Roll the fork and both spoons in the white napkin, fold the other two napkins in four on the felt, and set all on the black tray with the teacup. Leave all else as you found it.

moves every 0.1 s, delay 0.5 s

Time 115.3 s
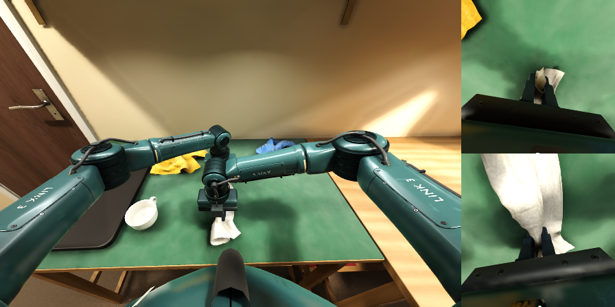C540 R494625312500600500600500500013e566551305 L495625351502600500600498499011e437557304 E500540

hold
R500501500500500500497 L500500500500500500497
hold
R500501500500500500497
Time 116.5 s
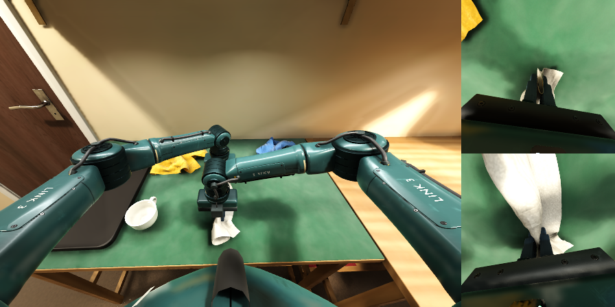C540 R494625312500600500600500500008e566551305 L495625351501600500600499499007e437557304 E500540

R500498500 L499498499
R499496501500501501500 L499496500500499501500
R499493501 L499494500
R499491501500500501500 L499492500500500501500
R498491501500500501500 L498491500500500501500
R498490500500500501500 L498490500500499502500
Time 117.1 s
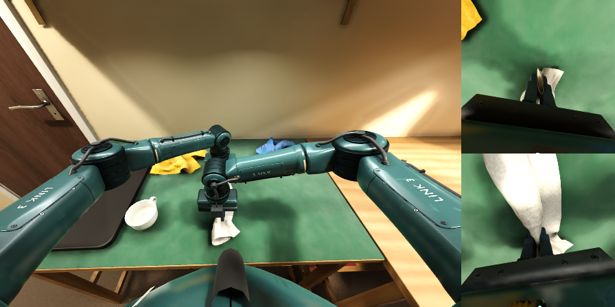C540 R494625312500600500600500500008e566551305 L495625351502600500600498499007e436557304 E500540

R498490500500500501500 L498490499500499502500
R498490500500500502500 L499490500500500502500
R497490501 L498491500500500502500
R497492501500501502500 L498492500500500502500
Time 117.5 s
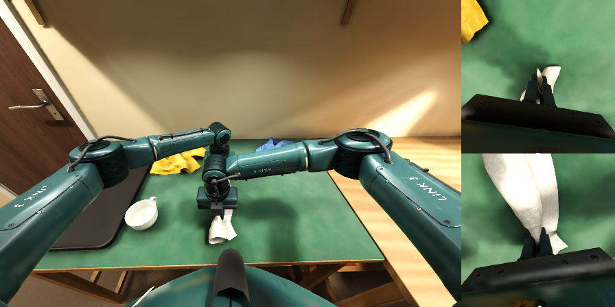C540 R493621312499600500600501500008e566549305 L494621351500600500600500499007e436555304 E500540

R497493501500501502500 L497493500500499503500
R495494500500500503500 L495494499500499503500
R493494500501500504500 L493494499500500504500
R489495500501500505500 L489495500500500505500
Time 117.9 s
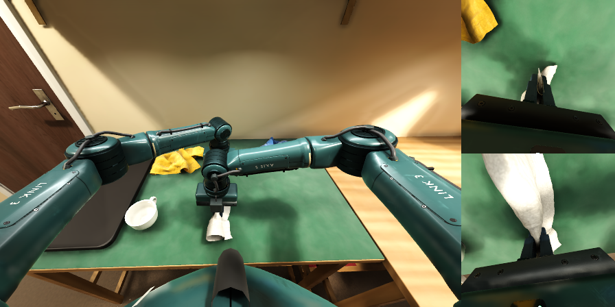C540 R492617312497600500600503500008e567547305 L493617351497600500600503499006e436553305 E500540

R485495501500500506500 L486495500500500506500
R482495501500500507500 L481495500500499508500
R479495500500500508500 L479495499500499509500
R477495500500501509500 L477495499500500509500
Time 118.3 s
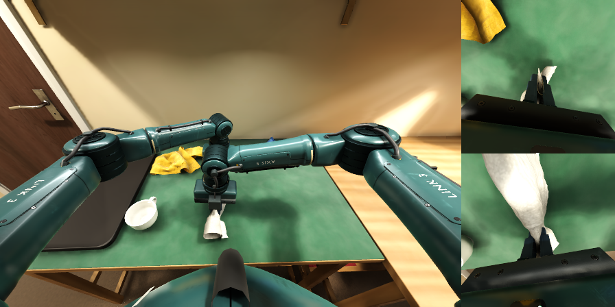C540 R490615312492600500600508500008e568547305 L491614351492600500600508499006e436551305 E500540

R476495501500501509500 L476495500500500509500
R475495501500500509500e493503500 L475495500499499509500
R475496500501500510500 L475496499499499510500
R475496500501500510500 L475496499500500510500
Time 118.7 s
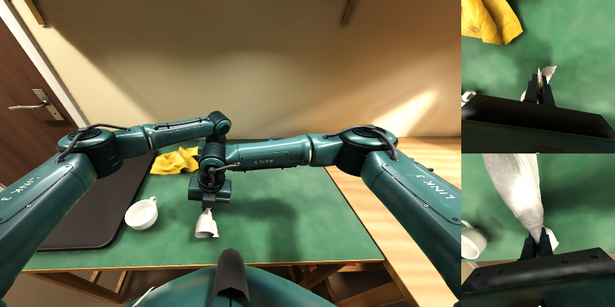C540 R482613312482598500598518500008e566549305 L483612351481598501598519499006e435549305 E500540

R476496501500501509500 L476496500500500509500e495492500
R478496501500501509500 L478497500500499508500
R480497501500500508500 L480497499500499508500
R483497500500500507500 L483497499500500507500
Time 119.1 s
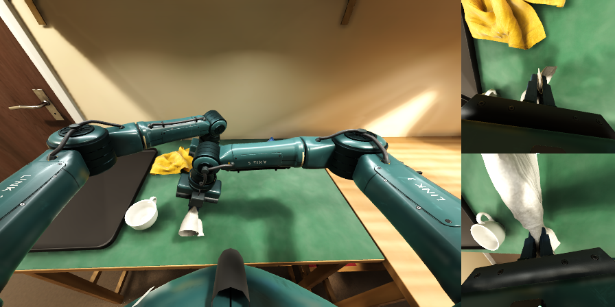C540 R471611312468595500595532500008e563551305 L472611351468595500595532499006e432547305 E500540

R486498500500501506500 L485497499500500505500
R490498501500501504500 L490498500500500504500
R494499501 L494499500
R498500501500501501500 L497500500500499501500
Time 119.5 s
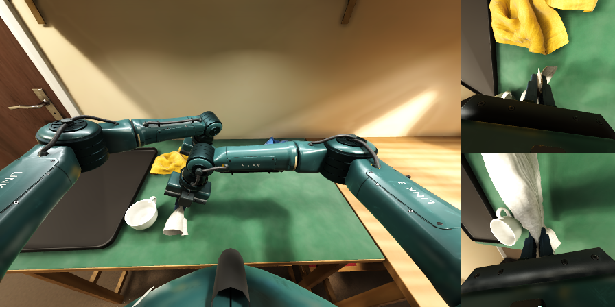C540 R461609312456590500590544500008e560554304 L462609351456590500590544499006e430544305 E500540

hold
hold
hold
L501500499500500500500
